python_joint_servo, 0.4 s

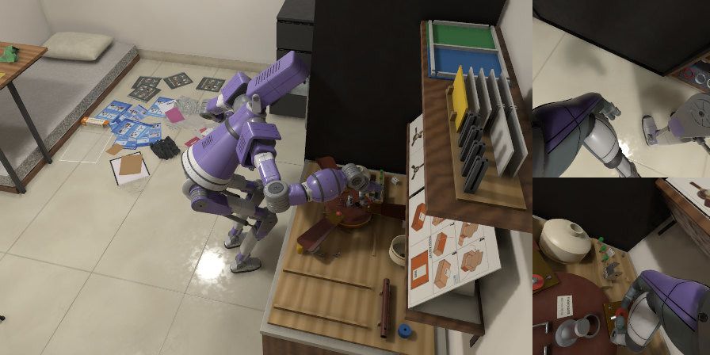R joints 109 101 -63 103 93 -59 -16, 465 -510 883, 5 -20 -98, 96 27 0, 7, tips 18 30 107, 18 61 109, 7 44 67, -10 41 60. L joints -8 41 4 95 65 -58 14, 122 313 439, -59 -53 -61, -65 -12 75, 96, tips 15 12 123, 21 -106 124, 4 -106 125, -13 -107 122. Torso joints 247. Base. Camera -235 -1502 2181, 18 68 -71, 96 -27 -1
right.servo_j([1.896, 1.759, -1.105, 1.805, 1.626, -1.030, -0.273])
right.gripper.move(0.007)
right.move_thumb(0.018, 0.030, 0.107)
right.move_index(0.018, 0.061, 0.109)
right.move_middle(0.007, 0.044, 0.067)
right.move_ring(-0.010, 0.041, 0.060)
left.servo_j([-0.139, 0.716, 0.064, 1.659, 1.133, -1.017, 0.244])
left.gripper.move(0.096)
left.move_thumb(0.015, 0.012, 0.123)
left.move_index(0.021, -0.106, 0.124)
left.move_middle(0.004, -0.106, 0.125)
left.move_ring(-0.013, -0.107, 0.122)
torso.move(0.247)
base.move(0.000, 0.000, 0.000)

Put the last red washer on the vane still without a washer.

right.servo_j([1.891, 1.752, -1.111, 1.789, 1.632, -1.022, -0.273])
right.gripper.move(0.004)
right.move_thumb(0.017, 0.032, 0.106)
right.move_index(0.019, 0.058, 0.107)
